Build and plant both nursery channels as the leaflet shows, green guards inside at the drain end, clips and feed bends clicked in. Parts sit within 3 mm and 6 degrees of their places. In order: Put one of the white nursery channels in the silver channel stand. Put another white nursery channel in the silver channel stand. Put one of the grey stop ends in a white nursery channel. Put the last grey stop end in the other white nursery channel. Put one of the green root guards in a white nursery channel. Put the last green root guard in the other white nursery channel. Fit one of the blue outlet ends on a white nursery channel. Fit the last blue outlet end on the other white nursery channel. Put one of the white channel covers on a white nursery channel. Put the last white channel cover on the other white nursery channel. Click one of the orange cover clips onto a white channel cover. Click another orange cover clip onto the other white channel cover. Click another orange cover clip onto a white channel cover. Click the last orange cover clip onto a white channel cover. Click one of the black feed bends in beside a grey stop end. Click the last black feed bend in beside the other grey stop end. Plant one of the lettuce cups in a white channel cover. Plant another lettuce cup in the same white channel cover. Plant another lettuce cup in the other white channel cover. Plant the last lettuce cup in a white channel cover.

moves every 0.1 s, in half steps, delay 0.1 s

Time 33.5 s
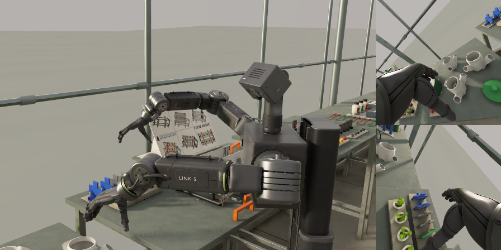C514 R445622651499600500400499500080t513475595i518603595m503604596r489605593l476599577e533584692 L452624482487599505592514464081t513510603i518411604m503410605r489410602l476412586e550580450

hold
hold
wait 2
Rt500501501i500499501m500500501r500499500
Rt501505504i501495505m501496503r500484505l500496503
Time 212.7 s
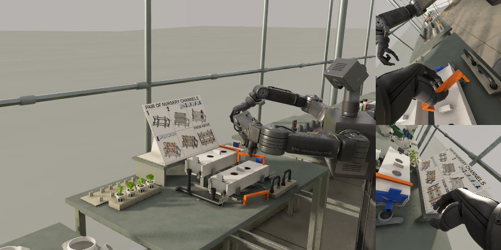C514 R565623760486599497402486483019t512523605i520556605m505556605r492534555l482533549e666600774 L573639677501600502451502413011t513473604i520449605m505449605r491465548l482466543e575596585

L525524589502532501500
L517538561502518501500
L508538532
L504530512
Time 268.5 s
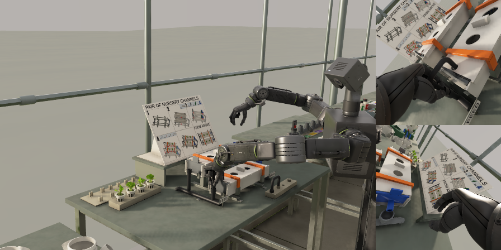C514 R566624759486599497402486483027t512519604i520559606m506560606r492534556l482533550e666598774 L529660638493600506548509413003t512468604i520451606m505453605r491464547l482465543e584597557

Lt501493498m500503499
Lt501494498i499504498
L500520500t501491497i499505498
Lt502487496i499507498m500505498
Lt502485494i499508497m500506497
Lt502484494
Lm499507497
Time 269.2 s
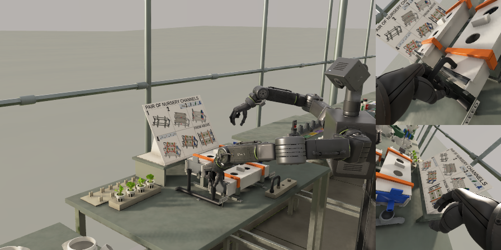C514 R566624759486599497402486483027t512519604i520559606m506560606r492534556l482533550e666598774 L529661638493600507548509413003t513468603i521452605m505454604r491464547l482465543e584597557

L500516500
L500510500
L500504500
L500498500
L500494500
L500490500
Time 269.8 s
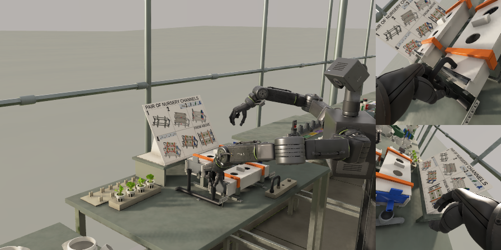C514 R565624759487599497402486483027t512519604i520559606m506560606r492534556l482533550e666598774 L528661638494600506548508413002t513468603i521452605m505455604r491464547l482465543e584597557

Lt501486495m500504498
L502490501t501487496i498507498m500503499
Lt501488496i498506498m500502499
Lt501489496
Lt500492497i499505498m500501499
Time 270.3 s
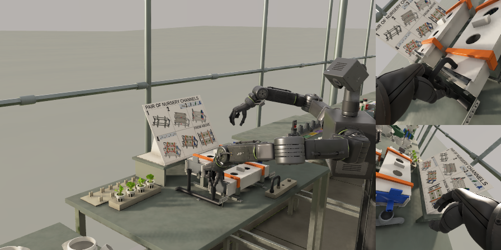C514 R565624759487599497402486483027t512519604i520559606m506560606r492534556l482533550e666598774 L528660638494600506548508413003t513469604i520451605m504455604r491464547l482465543e584597557

Lt500494498i499504499m501500500
Lt500496499i499503499r500500501l500500501
Lr500501501
Lt500497499i499502499m500500499
L503498499t500498500i500501500m499500500r500500499
L503500499t500500499i500499500l500500499
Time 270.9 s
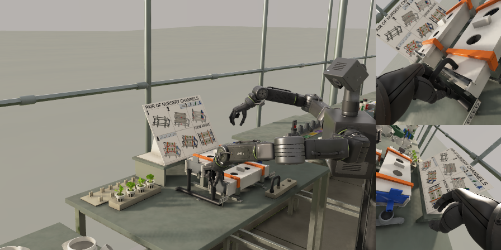C514 R565624759487599497402486483027t512519604i520559606m506560606r492534556l482533550e666598774 L528660638494600506548509413005t513470604i520450605m505454605r491465548l481465544e584597557

Lt500501500i500499500m500499500
Li500498500m500498500
Lt500502500i500497500m500497500
Lt500505500i500494500m500492500r500500501l501500501
Lt500509500i500491500m501488500r500500503
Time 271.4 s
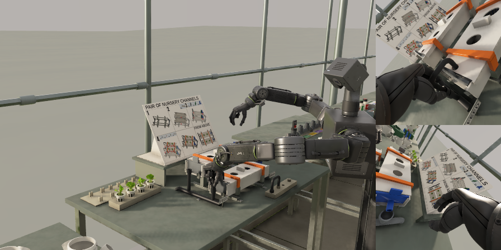C514 R565624759487599497402486483027t512519604i520559606m506560606r492534556l482533550e666598774 L528660638493600506548509413013t512473604i520446606m505450605r491464547l481465543e584597557

Lt500508500i500494500r500501503l501501504
Lr500502505l500501503
Lr500501503l500501505
L501486498r500500503e502488501
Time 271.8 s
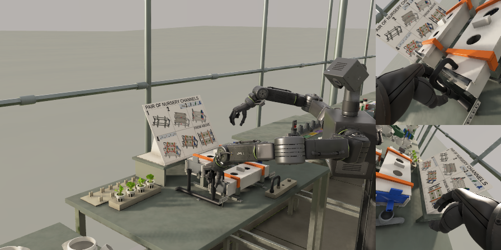C514 R565624759487599497402486483027t512519604i520559606m506560606r492534556l482533550e666598774 L528660638493600506548509413028t512481604i520440606m506440605r491466552l482466546e584597557

L501462498r500500502l501501502
L503436499l501500501
L503422499r500500502
L503412497l500500501
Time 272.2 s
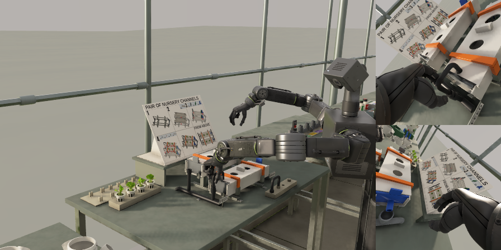C514 R565624759487599497402486483027t512519604i520559606m506560606r492534556l482533550e666599774 L528653638493600506548509413028t512481604i520440606m506440605r492466554l482467549e584594557

L503400497r500500501e509460499
L503396499
L503402499
L503420499
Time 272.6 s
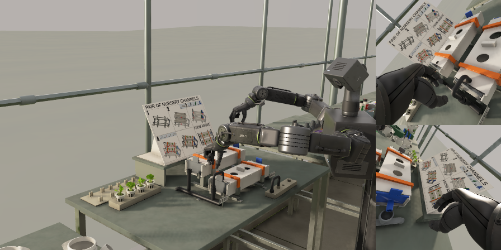C514 R565624759487599497402486483027t512519604i520559606m506560606r492534556l482533550e666598774 L528637638493600506548509413028t512481604i520440606m506440605r492466555l482467550e586588555

L503444499
L503466499
L503484499
hold
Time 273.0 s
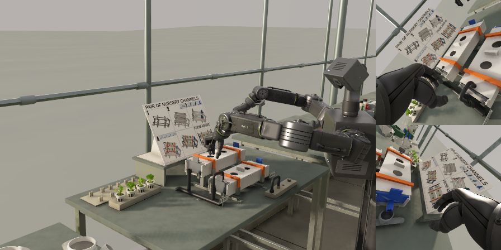C514 R565624759487599497402486483027t512519604i520559606m506560606r492534556l482533550e666598774 L528628638493600506548509413028t512481604i520440606m506440605r492466555l482467550e587584556

hold
hold
B500501499
B502506493
B505515480
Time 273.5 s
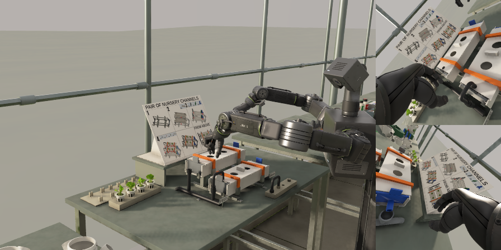C514 R565624759487599497402486483027t512519604i520559606m506560606r492534556l482533550e666598774 L528627638494600506548509413028t512481604i520440606m506440605r492466555l482467550e587584556

B508527465
B511537452
B515546441
B518553432
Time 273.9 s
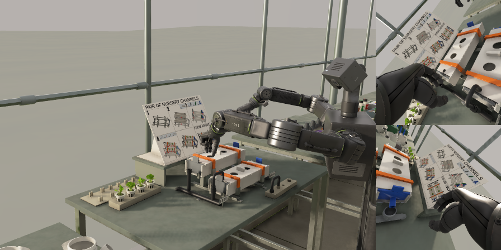C514 R571624760486599498401486492027t512519604i520559606m506560606r492534556l482533550e673598766 L524627643494600507540509409028t512481604i520440606m506440605r492466555l482467550e575584555

B520557426
B520558424
B520557425
B519555428
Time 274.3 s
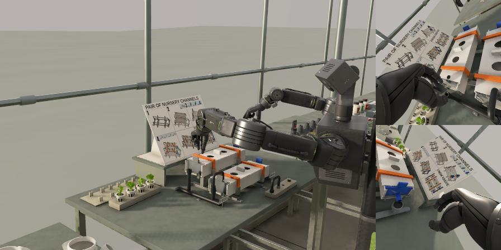C514 R585624758486599501402486512027t512519604i520559606m506560606r492534556l482533550e686598743 L514627653496600508520509402028t512481604i520440606m506440605r492466555l482467550e546584557

B517550434
B515543444
B511534456
B507524469
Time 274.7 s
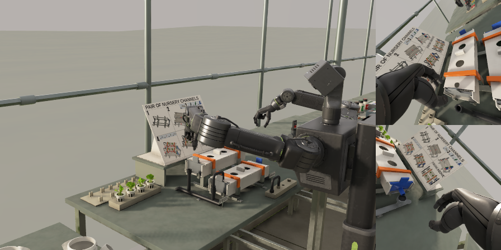C514 R597624754487599504406486531027t512519604i520559606m506560606r492534556l482533550e694598720 L507628665498600509501509400028t512481604i520440606m506440605r492466555l482467550e521584565

B503513483
hold
hold
hold
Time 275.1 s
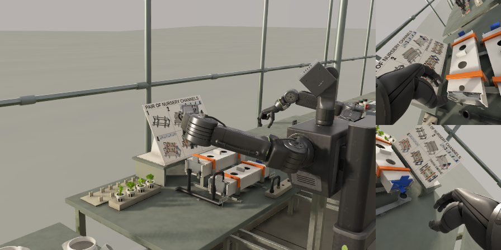C514 R601624752487599505408486537027t512519604i520559606m506560606r492534556l482533550e695598713 L506627669498600509495509401028t512481604i520440606m506440605r492466555l482467550e513584568

hold
hold
hold
hold
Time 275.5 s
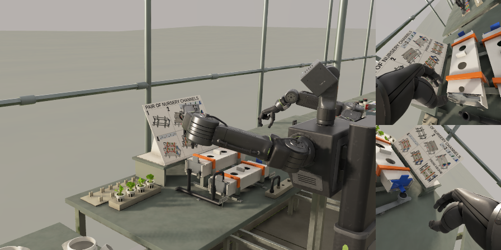C514 R601624753487599505408486536027t512519604i520559606m506560606r492534556l482533550e695598713 L506627669498600509495509401028t512481604i520440606m506440605r492466555l482467550e513584568

hold
L534502494500498500500t500501500i500499500m500499500
L568508491500496500500
L613512484498488500500
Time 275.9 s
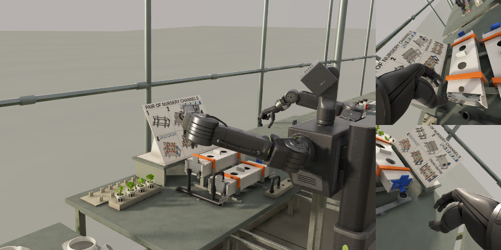C514 R601624753487599505408486536027t512519604i520559606m506560606r492534556l482533550e695598713 L507628669498600509495509400029t512481604i520440606m506440605r492466555l482467550e513584568

L643516480498480498500
L663518479496472499500e521442518
L671520477495466497500e526438541
L672520479495464495500e530442567
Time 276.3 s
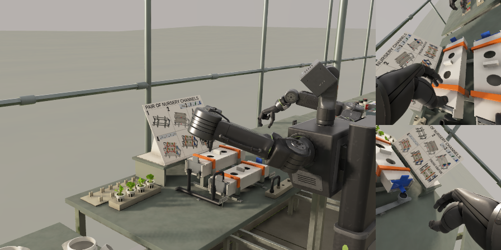C514 R601624752487599505408486536027t512519604i520559606m506560606r492534556l482533550e695598713 L528630666497600507505507400030t512482604i520439606m506439605r492466555l482467550e515577567

L670522480495462495500e533448591
L670524480497462495500e543454615
L669528478497462495500e558458637
L665538479497462495500e576468653
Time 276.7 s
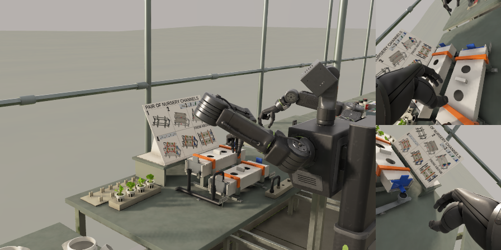C514 R601624753487599505408486536027t512519604i520559606m506560606r492534556l482533550e695598713 L561635662497600503529504404030t512482604i520439606m506439605r492466555l482467550e524566586

L660548480497464495500e602466659
L639562480497470497500e610482649
L613570482497478497500e596512632
L575576487499486496500e558546602
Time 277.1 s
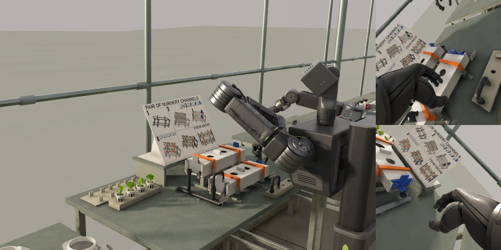C514 R601624753487599505408486536027t512519604i520559606m506560606r492534556l482533550e695598713 L584642660499600501546501411030t512482604i520439606m506439605r492466555l482467550e537562607

L543572490e519574576
L518558496e497576548
L507540496e490564529
L502522498500500500500e493538514
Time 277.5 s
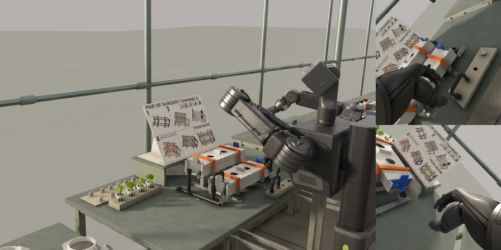C514 R601624753487599505408486536027t512519604i520559606m506560606r492534556l482533550e695598713 L594654658500600500551500414030t512482604i520439606m506439605r492466555l482467550e544571621

hold
hold
hold
hold
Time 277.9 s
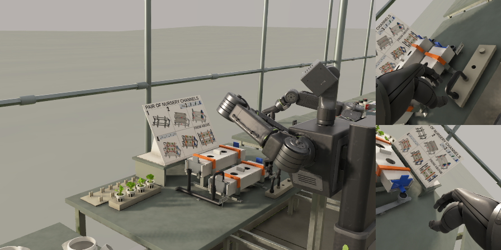C514 R601624753487599505408486536027t512519604i520559606m506560606r492534556l482533550e695598713 L595657658500600500551500414030t512482604i520439606m506439605r492466555l482467550e543576623

L498526498e494530510
L498552500e494552520
L498572500
L500570498
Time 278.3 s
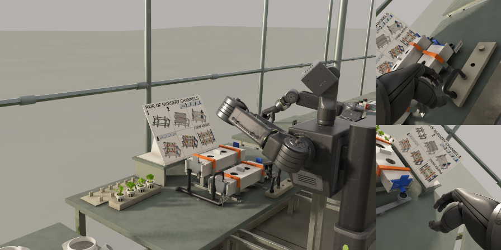C514 R601624753487599505408486536027t512519604i520559606m506560606r492534556l482533550e695598713 L594662659500600500551500414030t512482604i520439606m506439605r492466555l482467550e542579624

L500556498
L501538496
L502520498
hold
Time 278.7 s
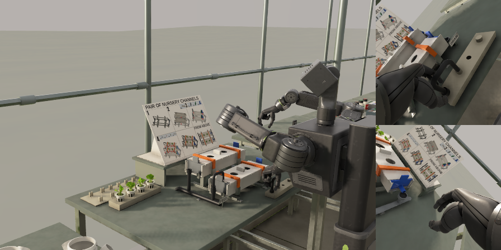C514 R601624753487599505408486536027t512519604i520559606m506560606r492534556l482533550e695598713 L594671659500600500551500414030t512482604i520439606m506439605r492466555l482467550e543588628

L500502498
hold
hold
Lt500494500i500507500m500505500
Lt500489500i500512500m500511500
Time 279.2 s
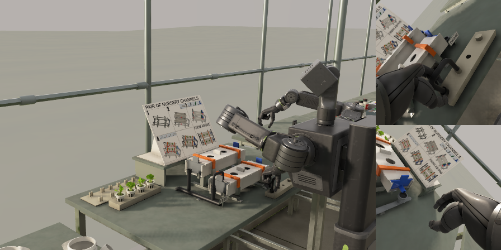C514 R601624753487599505408486536027t512519604i520559606m506560606r492534556l482533550e695598713 L594672659500600500551500414028t512481604i520441606m506440605r492466555l482467550e543589628

Lt500489500i500509500m500511500
Lt500496500i499507499m500505500
Lt500497500m500504500
Lt501496499i499504499m499502499
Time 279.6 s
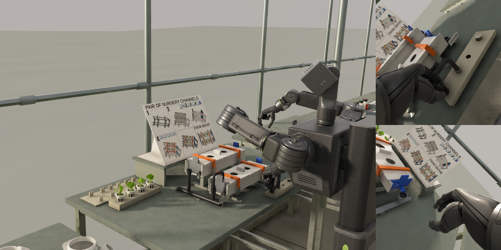C514 R601624753487599505408486536027t512519604i520559606m506560606r492534556l482533550e695598713 L594672659500600500551500414009t512472605i520451605m506449605r492466555l482467550e543589628

Lt501490497i499505498m499504498r500500498l500500498
Lt502488495i499506498m499505497l501500498
Lt501493497i499505498m500502499r500500498
Lt502491497i499507498m500504499r500500498l501500498
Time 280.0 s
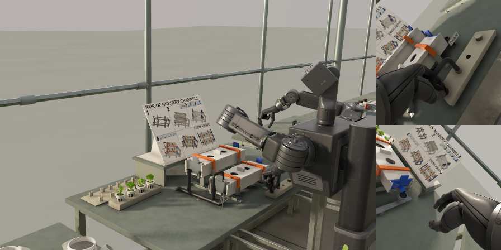C514 R601624753487599505408486536027t512519604i520559606m506560606r492534556l482533550e695598713 L594672659500600500551500414005t512469603i520452605m505452604r492466554l482467549e543589628

Li499508498r500500498
Lr500500498l500500498
Lt501490497r500500498l500500498
hold
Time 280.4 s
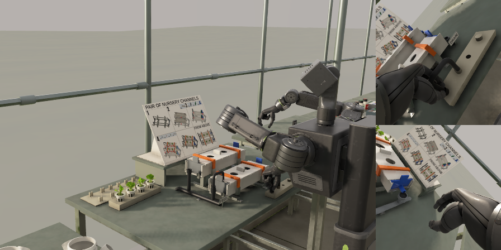C514 R601624753487599505408486536027t512519604i520559606m506560606r492534556l482533550e695598713 L594672659500600500551500414004t512470604i521453605m505453604r492466551l482467546e543589628

Li498506498r500500498l500499498
Lt502492498m500502499r500500498
Lt502493498r500499498l500499498
L502500498i499505498m500501499
Lt501494498l500499499
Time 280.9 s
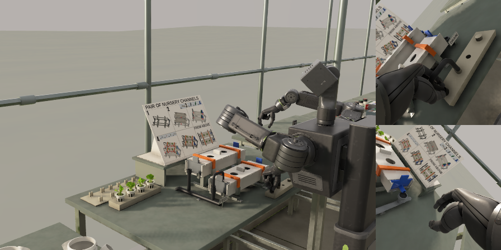C514 R601624753487599505408486536027t512519604i520559606m506560606r492534556l482533550e695598713 L594672659500600500551500414005t512470604i520453606m505453604r492466549l482466544e543589628

Lm500501500r500499499
Lr500499500l500500501
L501500496t501493498
hold
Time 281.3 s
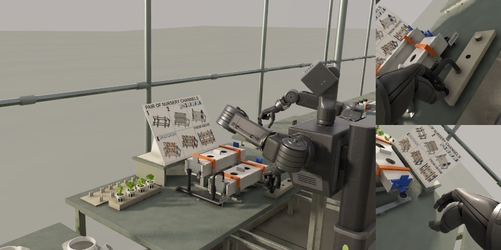C514 R601624753487599505408486536027t512519604i520559606m506560606r492534556l482533550e695598713 L594672659500600500551500414005t512471604i520453605m505453605r492465548l482465544e543589628

L501496496
L502482498l500500499
L500460498t502494498
L489434498e485448471
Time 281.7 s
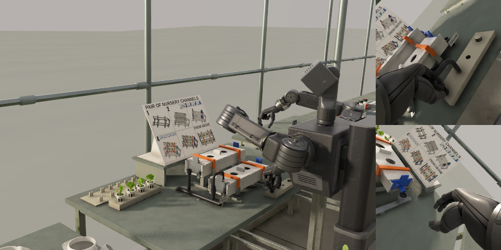C514 R601624753487599505408486536027t512519604i520559606m506560606r492534556l482533550e695598713 L595670659500600500551500414005t512470604i520453605m505453605r492464548l482466544e543588628

L475412498e483414451
L442398499e460404417
L410392500500500502500t502491498i498506498m500503499e437414385
L379400499t502490497i498507497m500503498r500500499e421438360
